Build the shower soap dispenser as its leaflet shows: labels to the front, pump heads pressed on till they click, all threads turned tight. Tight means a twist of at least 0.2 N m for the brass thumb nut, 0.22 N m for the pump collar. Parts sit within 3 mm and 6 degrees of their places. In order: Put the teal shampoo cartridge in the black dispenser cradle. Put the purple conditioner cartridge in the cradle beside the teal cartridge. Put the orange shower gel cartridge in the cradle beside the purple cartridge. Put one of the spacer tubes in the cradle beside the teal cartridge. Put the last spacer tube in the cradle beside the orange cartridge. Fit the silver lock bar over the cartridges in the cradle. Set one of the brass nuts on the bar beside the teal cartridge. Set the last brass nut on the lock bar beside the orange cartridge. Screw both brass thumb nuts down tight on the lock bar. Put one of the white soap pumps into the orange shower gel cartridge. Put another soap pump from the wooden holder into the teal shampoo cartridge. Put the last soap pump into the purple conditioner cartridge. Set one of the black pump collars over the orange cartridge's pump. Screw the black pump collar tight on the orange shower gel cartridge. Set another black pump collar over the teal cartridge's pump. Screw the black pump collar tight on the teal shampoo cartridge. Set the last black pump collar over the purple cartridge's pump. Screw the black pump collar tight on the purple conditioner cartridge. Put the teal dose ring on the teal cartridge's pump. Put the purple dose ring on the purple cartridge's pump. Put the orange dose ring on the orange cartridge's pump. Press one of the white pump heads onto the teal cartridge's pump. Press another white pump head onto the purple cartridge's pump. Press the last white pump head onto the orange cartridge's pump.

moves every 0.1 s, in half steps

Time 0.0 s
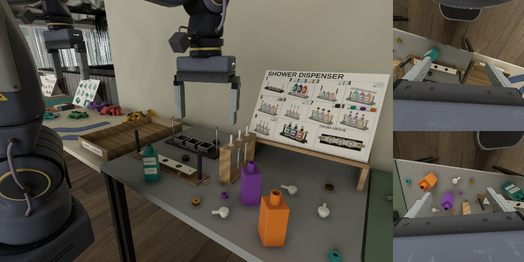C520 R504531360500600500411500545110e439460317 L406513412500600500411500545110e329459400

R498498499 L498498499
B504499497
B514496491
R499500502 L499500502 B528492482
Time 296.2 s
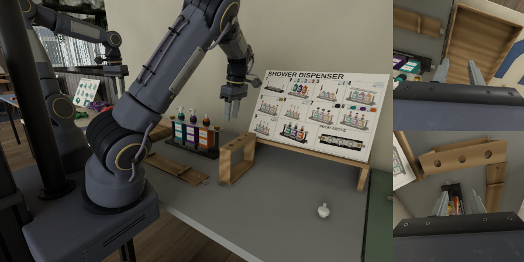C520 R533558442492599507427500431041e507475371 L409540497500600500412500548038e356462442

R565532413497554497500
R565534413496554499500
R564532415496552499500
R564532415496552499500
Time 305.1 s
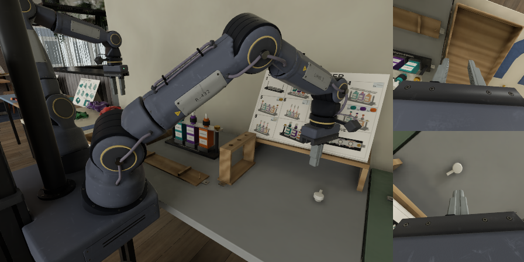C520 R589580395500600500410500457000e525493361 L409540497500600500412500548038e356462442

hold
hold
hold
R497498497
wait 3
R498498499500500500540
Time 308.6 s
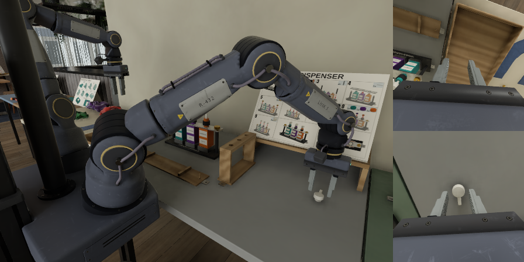C520 R593602388499600500424499565041e530501366 L409540497500600500412500548038e356462442

R498540499501498498500
R499516497
R496504499
hold
R498496499500500500475
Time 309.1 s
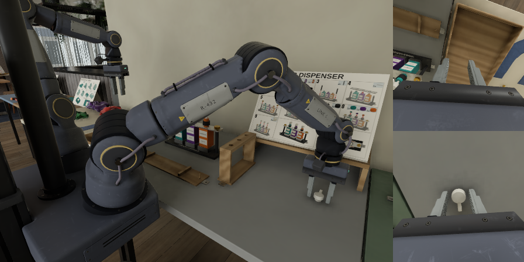C520 R593606388500600500423500564041e531504366 L409540497500600500412500548038e356462442

hold
R498498499
hold
hold
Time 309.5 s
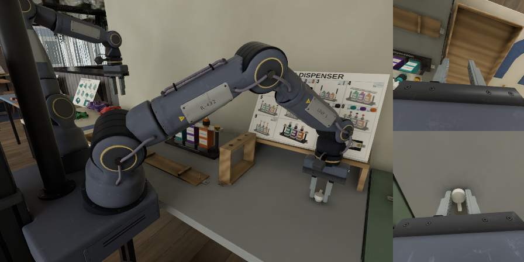C520 R593606388500600500423500564026e531504366 L409540497500600500412500548038e356462442

hold
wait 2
R497474501500496500500
R494446504500488500500
R483422517500466500500
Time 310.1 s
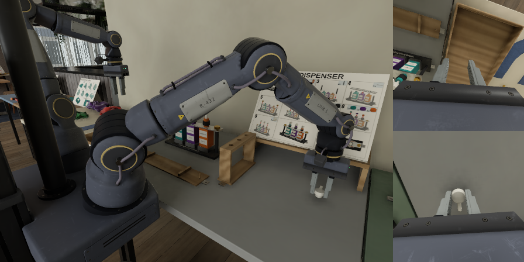C520 R593600388500600500421500561026e530501365 L409540497500600500412500548038e356462442

R469414531500444500500
R455418545498434499500
R444428558498430499500
R437442566500430500500
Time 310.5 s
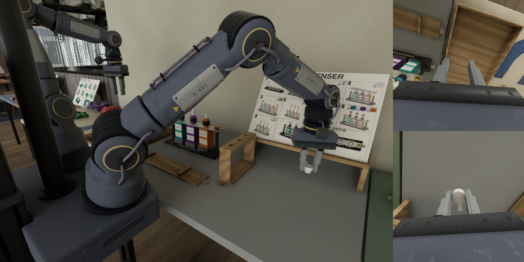C520 R586585396501600500403501525026e522489365 L409540497500600500412500548038e356462442

R433450571500428500500
R432460573499430502500
R428466577499428502500
R425470579500428500500
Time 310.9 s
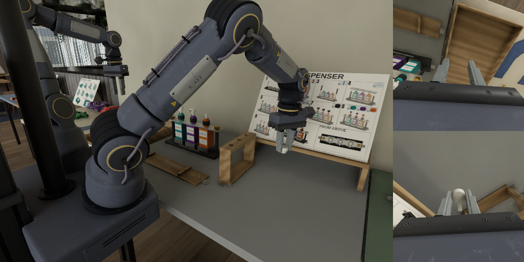C520 R569574414500600500407500464026e516483367 L409540497500600500412500548038e356462442

R429470576500432500500
R428470577502430501500
R428470577502428501500
R427472575500428500500
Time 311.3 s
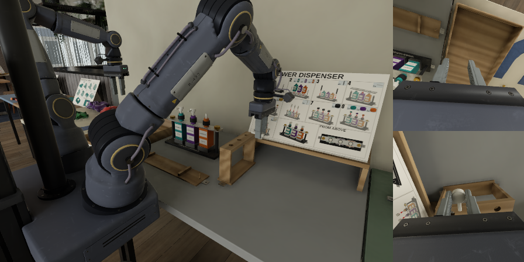C520 R556569429500600500433500426026e513480370 L409540497500600500412500548038e356462442

R426472577500430500500
R429472576500430500500
R429470576500430500500
R429470576500430500500
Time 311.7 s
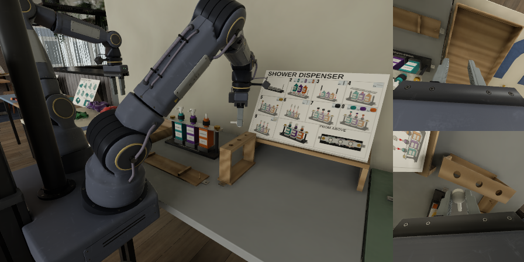C520 R538562448500600500488500401026e511480378 L409540497500600500412500548038e356462442

R430472576500432500500
R429472576500430500500
R429472574500430500500
R429470574502430501500
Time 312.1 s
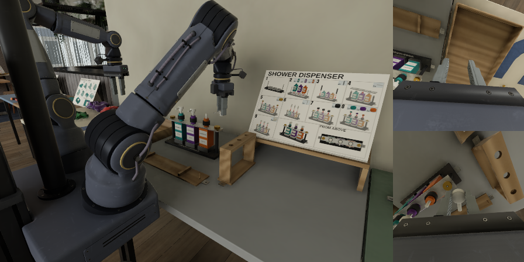C520 R523556465501600500540499409026e509483389 L409540497500600500412500548038e356462441

R433472571502434501500
R440476563500442500500
R454482549500456500500
R476490525502476501500
